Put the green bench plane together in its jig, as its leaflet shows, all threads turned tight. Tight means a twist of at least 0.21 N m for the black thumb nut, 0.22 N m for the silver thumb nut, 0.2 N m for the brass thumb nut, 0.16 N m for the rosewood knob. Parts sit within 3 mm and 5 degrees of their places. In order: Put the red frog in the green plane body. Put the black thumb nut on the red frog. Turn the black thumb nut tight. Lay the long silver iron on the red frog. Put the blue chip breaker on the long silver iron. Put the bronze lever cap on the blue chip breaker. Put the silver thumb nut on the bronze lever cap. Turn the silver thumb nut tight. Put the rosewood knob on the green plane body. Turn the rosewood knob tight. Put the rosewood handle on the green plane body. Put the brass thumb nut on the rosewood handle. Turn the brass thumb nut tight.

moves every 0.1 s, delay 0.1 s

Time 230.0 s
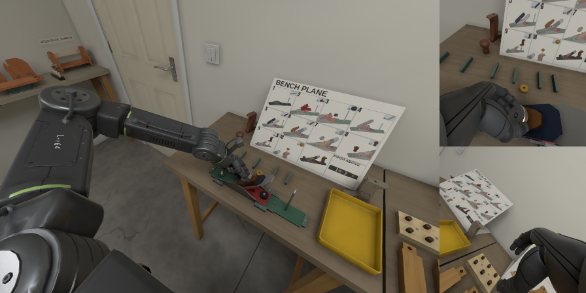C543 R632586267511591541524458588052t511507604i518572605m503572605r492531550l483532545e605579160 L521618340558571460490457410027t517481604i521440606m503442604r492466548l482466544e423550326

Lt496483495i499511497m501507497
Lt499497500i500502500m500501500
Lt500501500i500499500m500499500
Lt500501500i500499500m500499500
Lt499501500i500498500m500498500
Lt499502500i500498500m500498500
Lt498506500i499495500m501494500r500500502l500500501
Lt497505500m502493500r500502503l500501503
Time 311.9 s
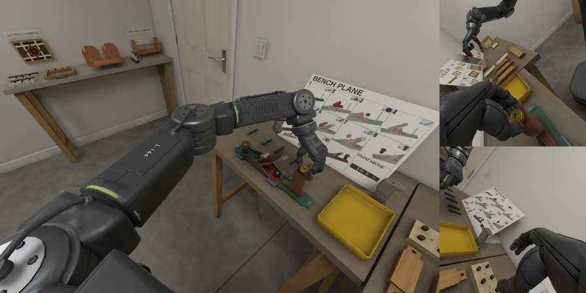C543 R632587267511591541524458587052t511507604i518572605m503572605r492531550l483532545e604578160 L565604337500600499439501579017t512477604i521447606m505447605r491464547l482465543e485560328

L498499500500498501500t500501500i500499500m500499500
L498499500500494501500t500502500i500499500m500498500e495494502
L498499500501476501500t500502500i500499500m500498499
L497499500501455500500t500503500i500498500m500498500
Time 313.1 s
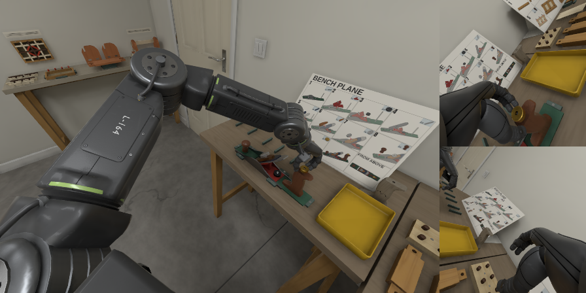C543 R632587267511591541524458587052t511507604i518572605m503572605r492531550l483532545e604578160 L562603339500600500405500470032t512483605i520437605m506439605r491466554l482467548e469534329

L492499504l500500501
L501499495i499504500l500500501
L507499485i499505500l500500501
L508499478l501500501
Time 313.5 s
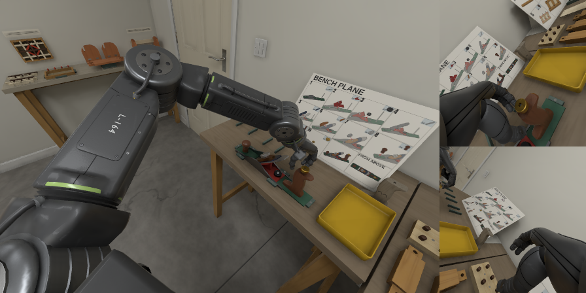C543 R632586267511591541524458588052t511507604i518572605m503572605r492531550l483532545e605578160 L562603338500600500405500469033t512483605i519436606m506439605r491466555l481467549e469534328

L504499476i500506499
L498499477l501500501
L491500482i500502499m500503500
L486500488i501498500m500505499e493493499
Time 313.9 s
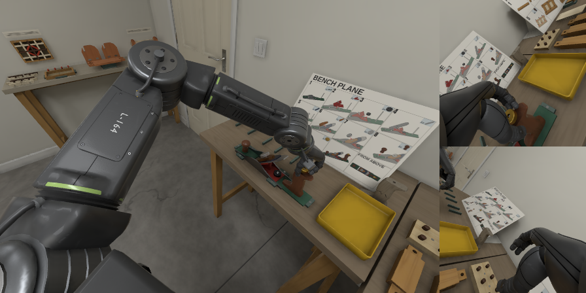C543 R632586267511591541524458587052t511507604i518572605m503572605r492531550l483532545e604578160 L562603331500600500405500470032t512483605i519442605m506434606r491466555l482467550e470532328

L483500498m499506499
L482500506m499508498
L483500515m498510498
L485500523
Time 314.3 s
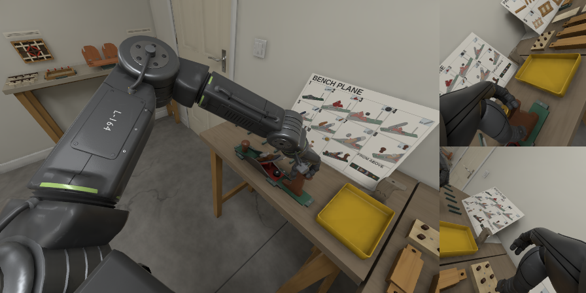C543 R632586268511591541524458587052t511507604i518572605m503572605r492531550l483532545e604578161 L558603331500600500404500471033t512483605i520439605m509436606r491466555l482467550e465531329

L490500528m496509498
L497502528
L506502521i499497501m499498501
L512501512i499493501m500496501
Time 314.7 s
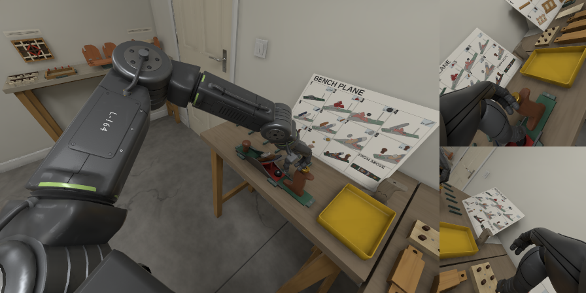C543 R632586268511591541524458588052t511507604i518572605m503572605r492531550l483532545e606578160 L557603339500600500405500470026t512483605i520445604m505444604r491466555l482467550e465533329

L515501502i500491502m501495501
L516500493500500500500i501490502e517499497
L515500485i502489502
L513500477i502491501
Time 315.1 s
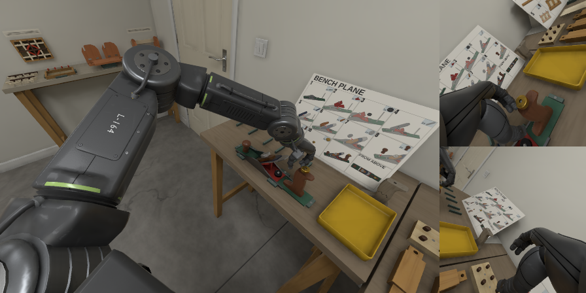C543 R632586267511591540524458588052t511507604i518572605m503572605r492531550l483532545e605578159 L561604339500600499405500469032t512483605i518437606m505439605r491466555l482467550e469533328

L507500473i502495500
L500499475i501500500
L493500481i500504500
L487500487i500506499m500505499
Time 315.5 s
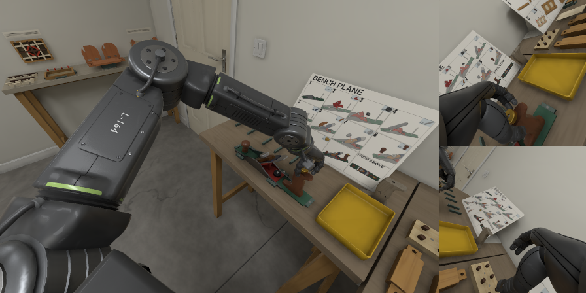C543 R632587267511591541524458587052t511507604i518572605m503572605r492531550l483532545e604578160 L563604331500600500405500470036t512483605i520434606m506434606r491466555l482467550e470531328

L483500496m500506499
L481499504m499507499e486497501
L482500513m498508498e486499502
L485500521m498509498
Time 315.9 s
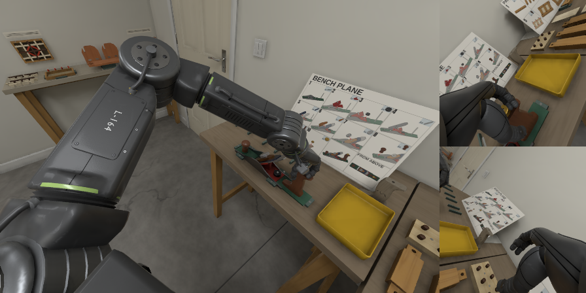C543 R632586268511591541524458587052t511507604i518572605m503572605r492531550l483532545e604578161 L558604331500600500404500471032t512483605i520439605m508438605r491466555l482467550e466530329

L490500526m497506499
L497501526m498500501
L505502521i499498501m499498501
L511501515i499494502m500496501
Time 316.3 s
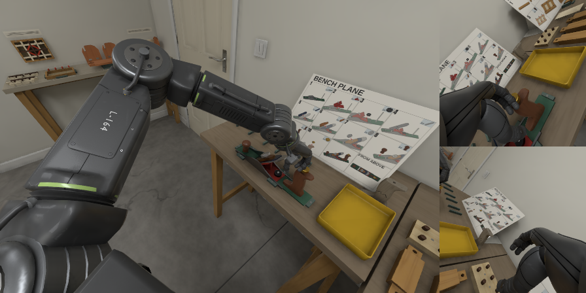C543 R632586268511591541524458588052t511507604i518572605m503572605r492531550l483532545e605578160 L557604338500600499405500470026t512483605i520446604m504443605r491466555l482467550e465532329

L515501506i500491502m501496501
L516501496i501489502
L515501487i502487502
L513500478i502488501m500499500e517493494
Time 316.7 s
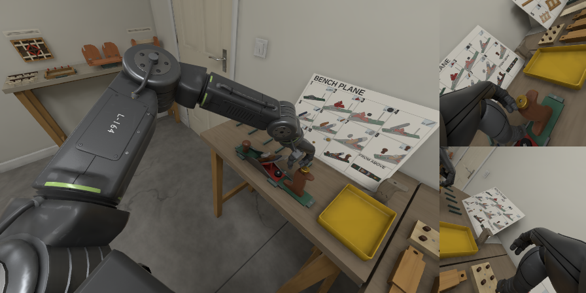C543 R632586267511591540524458588052t511507604i518572605m503572605r492531550l483532545e605578159 L561604339500600499405500469031t512483605i518439606m505440605r491466555l482467550e469534328

L508499474
L502498474i502499500
L495499479i500504500
L489500485i500506500m501505499
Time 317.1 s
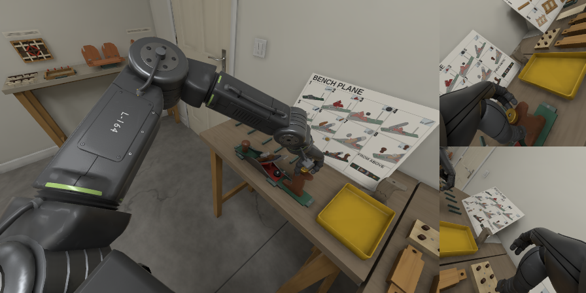C543 R632586267511591541524458587052t511507604i518572605m503572605r492531550l483532545e604578160 L563604332500600500405500470036t512483605i521433606m505434606r491466555l482467550e471530327

L484500494m500506498
L482500502m500507498
L482500511m499508498
L484500519m498508498
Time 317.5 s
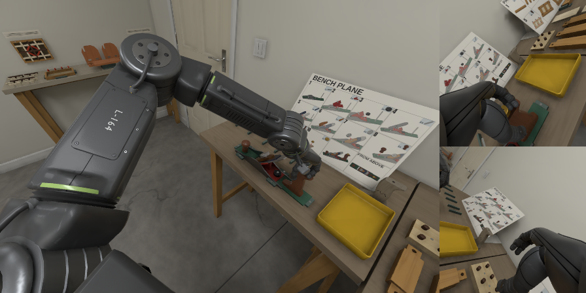C543 R632586268511591541524458587052t511507604i518572605m503572605r492531550l483532545e604578161 L558604331500600500404500471033t512483605i520438606m508437605r491466555l482467550e467530328

L488500525m498507499
L495501528i500501500m498501500
L503502523m498498501
L510501518i499495500m499496501e510505500
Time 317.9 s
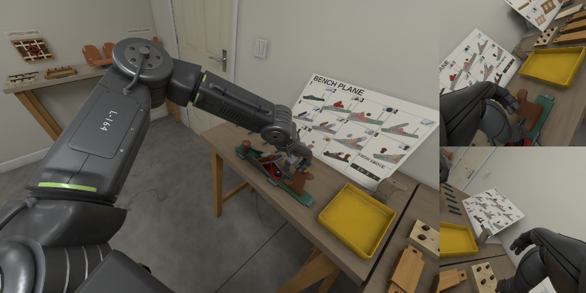C543 R632586268511591541524458587052t511507604i518572605m503572605r492531550l483532545e606578160 L557604338500600499404500470025t512483605i520446605m505444604r491466555l482467550e465532329

L514501508i499491501m500496501
L516501499i500488501
L515500489i501486502m501498501
L514500481i502487502
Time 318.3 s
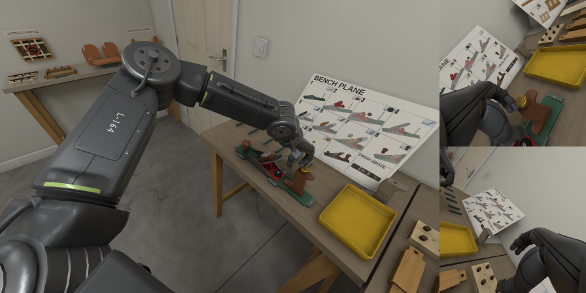C543 R632586267511591540524458588052t511507604i518572605m503572605r492531550l483532545e605578159 L561604339500600499405499469030t512483605i518441605m505440605r491466555l482467550e469532328

L510499475i502491501m500499500
L504499474i502498500
L501499488i501504500
L502500506i500506500m500504499
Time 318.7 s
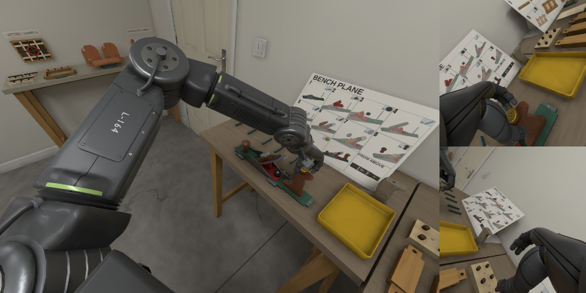C543 R632586267511591541524458587052t511507604i518572605m503572605r492531550l483532545e604578160 L563604333499600500405499470036t512483605i520433606m505435606r491466555l482467550e471531327

L503500515500489500500i500506500m500505499e510498497
L502500512500474500500m500505499e516488491
L501499505500471499500e518484489
L500499500501480499500m501500500
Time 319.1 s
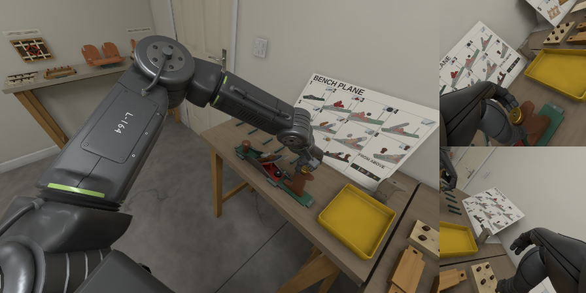C543 R632586267511591541524458588052t511507604i518572605m503572605r492531550l483532545e605578160 L565605336499600499413499451031t512483605i520439606m505440605r491466555l482467550e476529325

Lm500499501
hold
L498500501500499500500m500499500
L499499500
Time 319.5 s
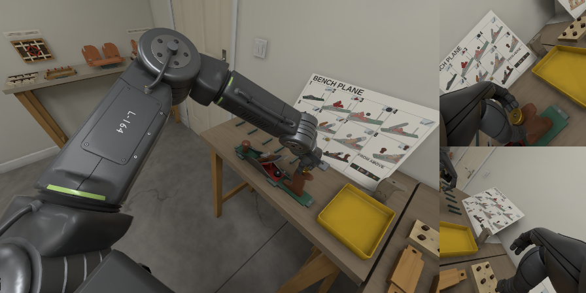C543 R632587267511591541524458588052t511507604i518572605m503572605r492531550l483532545e605578160 L565605337500600500417500444031t512483605i520439606m505439606r491466555l482467550e477527325

L499499499
L499499499500496500500e501504501
L499500499500482500500e506508501
L499500499500471500500e509515503
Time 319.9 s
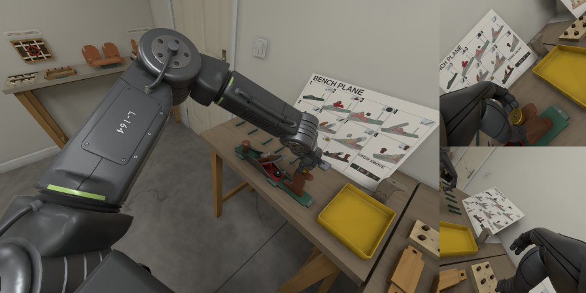C543 R632586267511591541524458587052t511507604i518572605m503572605r492531550l483532545e605578160 L565604337500600499423499436031t512483605i520439606m506439605r491466555l482467550e477528325

L499499499500475500500
hold
L499499500501495500500
hold
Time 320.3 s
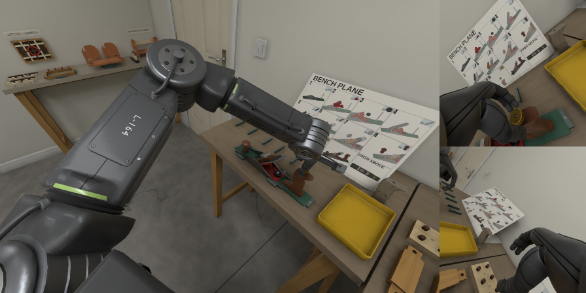C543 R632587267511591541524458587052t511507604i518572605m503572605r492531550l483532545e604578160 L565605337500600500436499423031t512483605i520439606m506439605r491466555l482467550e479531325

hold
L498499499500501500500t500499500i500502500m500501500
L498499499500502500500t500495500i500506500m500505500
Li500506500
L499499500500502500500t500495500i500507500m500505500
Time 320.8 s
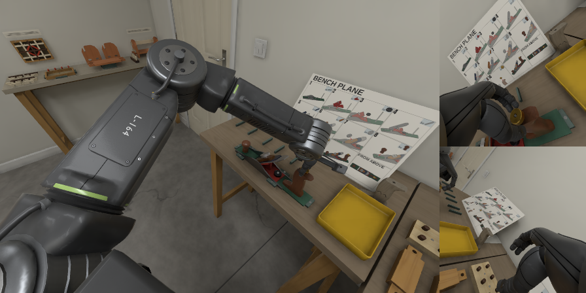C543 R632587267511591541524458587052t511507604i518572605m503572605r492531550l483532545e604578160 L565605337499600500435500424026t512480605i520442606m506442605r491466555l482467550e479531325

Lt500495500i500507500m500505500
L499500499500505500500t500498500i499501499m500505500
L498500499500518500500t501497499i499504498m500501499
L498500499499533500500t501489497i499508498m499504498r500500499l500500499
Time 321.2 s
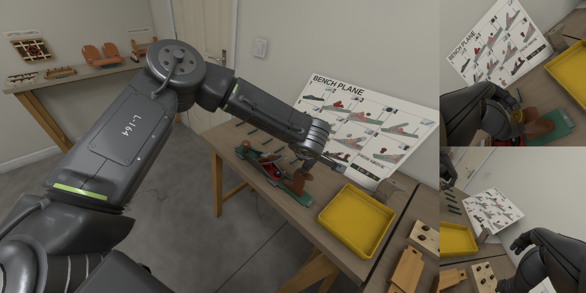C543 R632587267511591541524458587052t511507604i518572605m503572605r492531550l483532545e604578160 L565604337499600500432499426020t512478605i520445606m506445606r491466555l482467550e478532326

L498500499499544499500t501485495i499510497m499506497r500500497l500500498
L498500499499549499500t501485495i498511497m500508497
L498499500500550499500t502484495i498512496m500509497l501500498
L498499500500550499500t502483494i498513496m500509496r500500498l501500498
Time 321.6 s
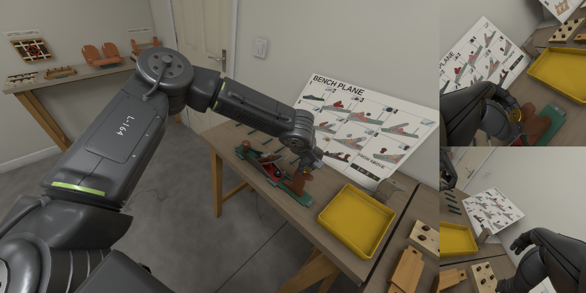C543 R632587267511591541524458588052t511507604i518572605m503572605r492531550l483532545e604578160 L565605336499600499406498467018t512476604i521446606m505445605r491466553l482467548e471538330

L498499500500550499500r500500498
L498499500499551499500r500500498l500500498
L498499500499551499500r500500498l500500498
L498499500499551498500e528531494
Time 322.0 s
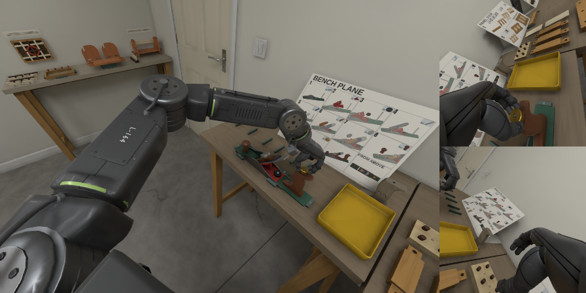C543 R632587267511591541524458587052t511507604i518572605m503572605r492531550l483532545e604578160 L565605337498600500403498524017t512476604i521446606m505446605r491466551l482467546e471552332

L498499500499551498500i497512496r500499498l500499498
L498499500500548499500e544511486
L498499499500535499500
Lt502483495r500499498l500499499
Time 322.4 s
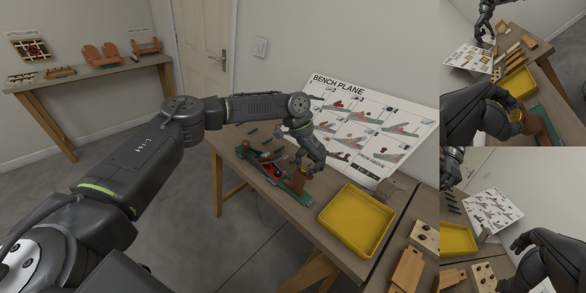C543 R632586267511591541524458587052t511507604i518572605m503572605r492531550l483532545e604578160 L565604337500600499434500575017t512476604i521446606m505445605r492465549l482466543e483558328

hold
hold
hold
hold
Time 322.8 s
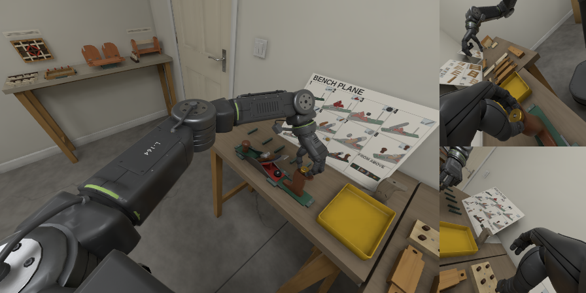C543 R632586267511591541524458587052t511507604i518572605m503572605r492531550l483532545e604578160 L565604337500600499439501579017t512476604i521446606m505446605r492465547l482465543e485558328

Lt501491498i499506499m500504499
Lt500499500i500499500m500500501
Lt500501500m500499500
Lt500501500i500499500m500499500
Lt500502500i500498500m500498499
Lt500503500i500497500m500498500
Lt501504500i499494500m500495500r500500502l500501503
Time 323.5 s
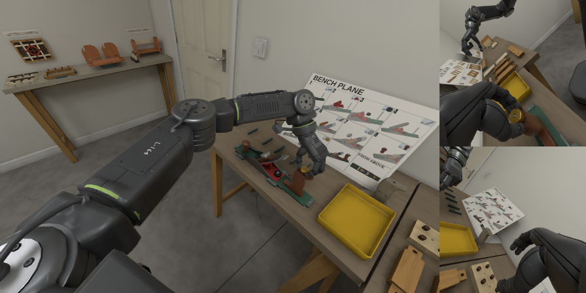C543 R632586267511591541524458587052t511507604i518572605m503572605r492531550l483532545e604578160 L565604337500600500439500579024t511479604i521443606m505442605r492465547l482465543e485558328

Li499496499r500501503
Lm500498500r500501506l500501505
hold
Lm500501500
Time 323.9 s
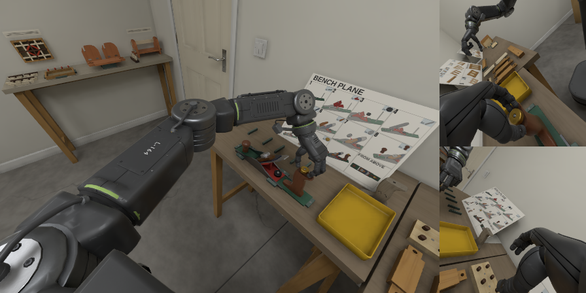C543 R632586267511591541524458587052t511507604i518572605m503572605r492531550l483532545e604578160 L565604337500600500439500579030t512482604i520439605m505439605r492466553l482466548e485558328

Lr500500502l500500501
Lr500500502l500500501
hold
Ll501501502
Ll501501501
L499499500500499500500
L499499500500491500500i500501500
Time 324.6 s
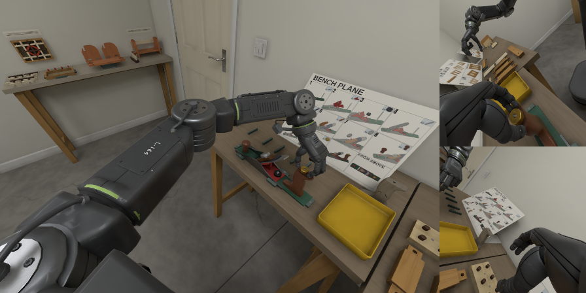C543 R632586267511591541524458587052t511507604i518572605m503572605r492531550l483532545e604578160 L565604337500600500439500579030t512482604i520439605m505439605r492466555l482467550e485558328

L498499500500479500500
L498499500500461500500e465487512
L498499499501447500500
L498499498500439499500
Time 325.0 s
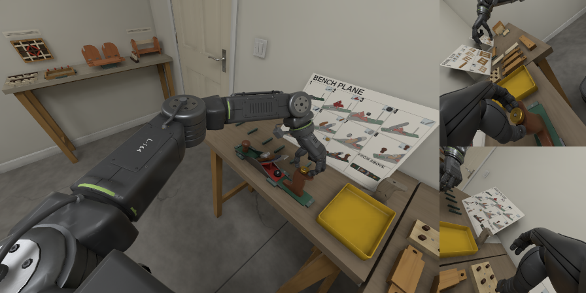C543 R632586267511591541524458588052t511507604i518572605m503572605r492531550l483532545e605578160 L565604337498600501410498544030t512482604i520440605m505439605r492466555l482467550e476554331

L498499497500437499500e478449499
L499498498500438498500
L499498498500441498500
L498499498500441498500e519453481
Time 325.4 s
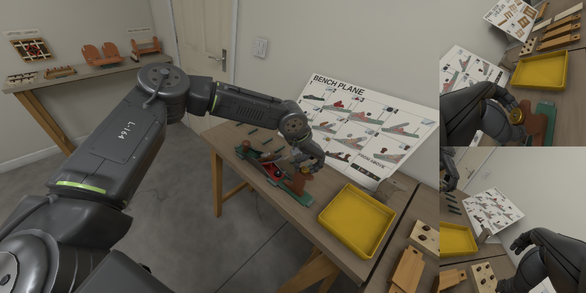C543 R632586267511591541524458587052t511507604i518572605m503572605r492531550l483532545e605578160 L565605337498600500402498482030t512482604i520440605m505439605r492466555l482467550e472536329

L498499499500439499500e524474484
L499499500501435499500e526501492
L500498501502433499500
L500498500502444499500
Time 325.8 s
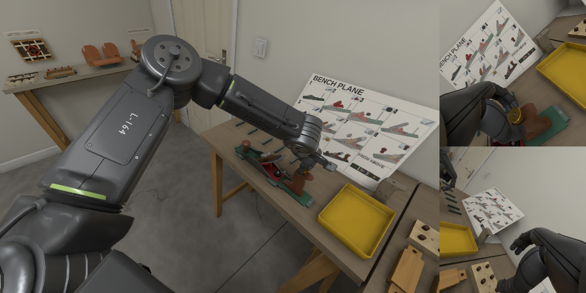C543 R632586267511591541524458588052t511507604i518572605m503572605r492531550l483532545e605578160 L565605336499600498438498422030t512482604i520440605m505439605r492466555l482467550e480531325

L500498500502464500500
hold
hold
hold
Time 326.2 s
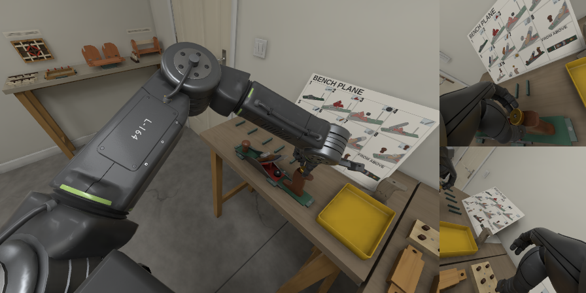C543 R632586267511591541524458587052t511507604i518572605m503572605r492531550l483532545e604578160 L565604337500600500465500406030t512482604i520440605m505439605r492466555l482467550e486532323

hold
L499499499500501500500t500497500i500502500m500503500
L499499499500502500500t500495500i500504500m500505500
Lm500505500
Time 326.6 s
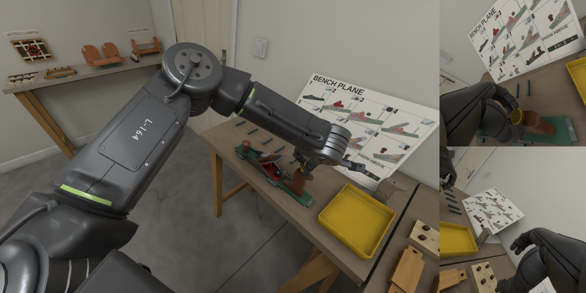C543 R632586267511591541524458587052t511507604i518572605m503572605r492531550l483532545e605578160 L565604337500600500465499406025t512480604i520442605m505442605r492466555l482467550e486532323

L498499500500502500500t500496500i500504500m500505500
L498499500500502500500t500496500i500504500m500505500
L498499500500505500500t500501500i500504500m500501500
L499500499500518500500t500493498i499502499m500503498
